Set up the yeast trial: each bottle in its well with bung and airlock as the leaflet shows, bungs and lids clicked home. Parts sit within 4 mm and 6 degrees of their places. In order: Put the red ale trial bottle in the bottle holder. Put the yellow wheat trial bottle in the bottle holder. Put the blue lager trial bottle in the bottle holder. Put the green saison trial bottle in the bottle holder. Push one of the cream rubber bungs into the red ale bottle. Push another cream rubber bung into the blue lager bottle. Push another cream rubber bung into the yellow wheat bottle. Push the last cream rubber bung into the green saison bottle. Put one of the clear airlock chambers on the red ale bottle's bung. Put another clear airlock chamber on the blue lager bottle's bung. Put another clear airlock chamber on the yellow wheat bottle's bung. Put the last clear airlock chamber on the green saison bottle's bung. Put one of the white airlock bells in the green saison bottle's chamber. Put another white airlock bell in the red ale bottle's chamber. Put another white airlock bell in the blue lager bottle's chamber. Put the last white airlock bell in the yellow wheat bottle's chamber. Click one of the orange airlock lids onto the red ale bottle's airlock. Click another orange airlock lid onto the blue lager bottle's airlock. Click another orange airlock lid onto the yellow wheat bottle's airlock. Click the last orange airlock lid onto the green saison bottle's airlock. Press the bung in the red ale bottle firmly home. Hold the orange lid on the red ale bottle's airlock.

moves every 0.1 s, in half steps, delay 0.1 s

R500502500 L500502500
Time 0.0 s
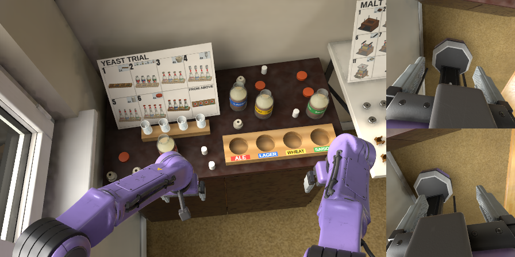C561 R563729320500600500600500502094e532632255 L465742320500600500600500502094e428636267

R499516498 L499516498
R500526500e500514500 L500526500e500514500
R500534500e500524500 L500534500e500524500
R500532500e500526497 L500532500e499526498
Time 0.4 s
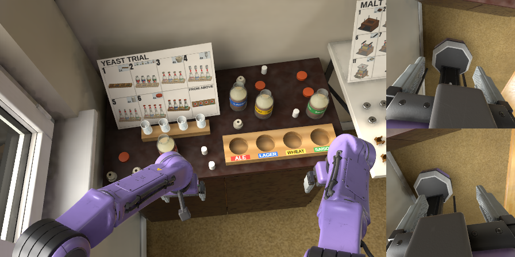C561 R563731320500600500600500502094e532634255 L465744320500600500600500502094e427638267

L500520500
hold
R500510500
hold
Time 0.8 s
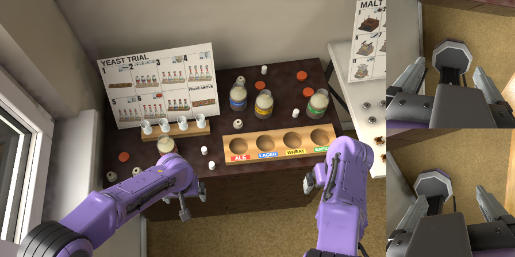C561 R563732320500600500600500502094e532636255 L465746320500600500600500502094e427639267

hold
hold
R499510498
R493516498496498501500e508500504
R480526498488496502500e526498515
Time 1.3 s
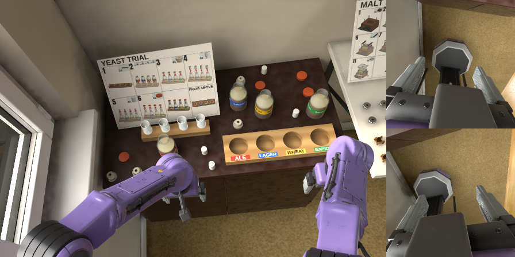C561 R563733320500600500600500502094e532636255 L465746320500600500600500502094e427639267

R463536500480492501500e549498527
R449542504474490501500e571500537
R439540512476488499500e591506546
R435532526483488499500e606514549
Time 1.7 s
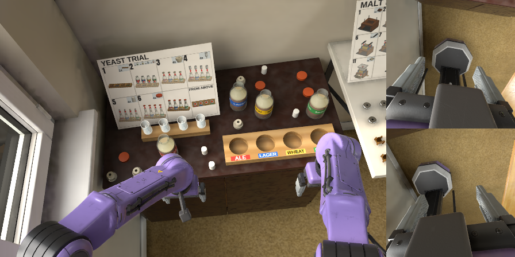C561 R555737320500599487600501507094e544636262 L465746320500600500600500502094e427639267

R435518541493490498500e615522550
R444502558506496498500e618532547
R455486571516502500500e613540538
R469476578524510501500e603544529
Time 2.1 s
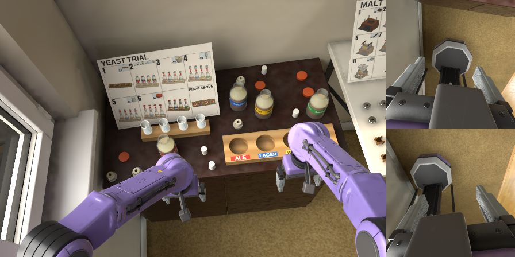C561 R545739327502598482599500513094e560639269 L465746320500600500600500502094e427639267

R484472574525516502500e585542520
R493474560523516502500e566534513
R499484540515512503500e542522506
R501498520
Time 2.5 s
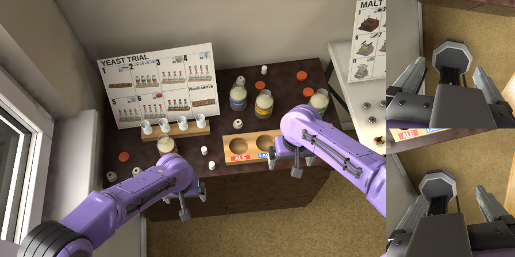C561 R541732340501600496600499505094e576647273 L465746320500600500600500502094e427639267

R500506506
hold
hold
hold
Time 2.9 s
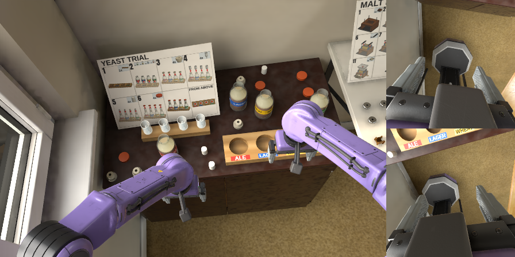C561 R541731343500600500600500502094e578648274 L465746320500600500600500502094e427639267

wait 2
R500512500
R500514500
R500518500
hold
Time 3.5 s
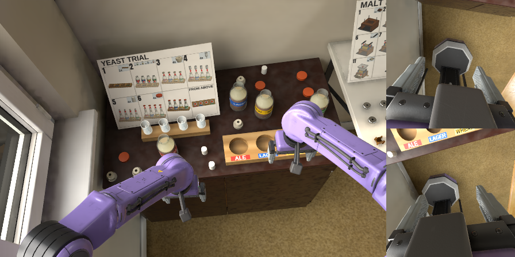C561 R541731343500600500600500502094e578648274 L465746320500600500600500502094e427639267

hold
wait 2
B500500495
B500500485
R502512499 B500500473
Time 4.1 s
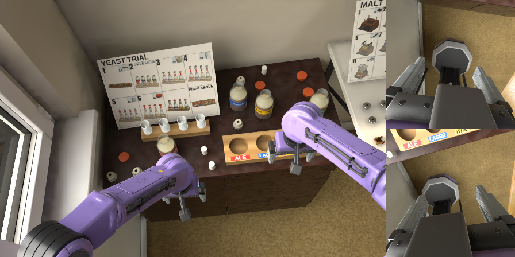C561 R542732343500600500600500502094e579648272 L466746320500600500600500501094e428639268

L503510500 B500500461
R506510498 B500500451
L504510499 B500500442
B500500434
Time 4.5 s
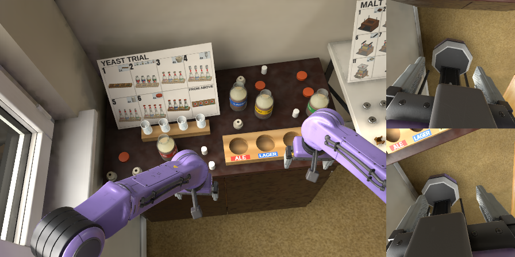C561 R554732337500600500600500492094e584648264 L476746322500600500600500491094e433639273

B500500428
R502510499 B500500423
B500500420
B500500418
